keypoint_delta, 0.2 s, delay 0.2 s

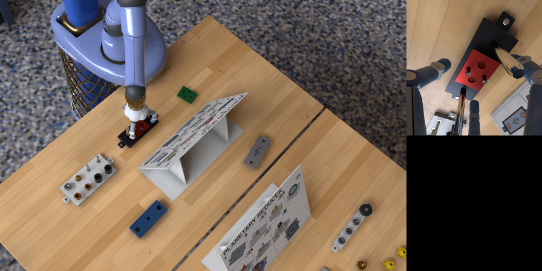R -82 1680 848, 1 100 -1, 73 -1 -68, 95, tips 0 -47 147, 52 30 147, -51 30 147. Base. Camera 1734, 10 90 43, 99 -11 0

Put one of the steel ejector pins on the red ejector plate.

R501478498494498505500502499t500493500i498498500m502499500 B500500500
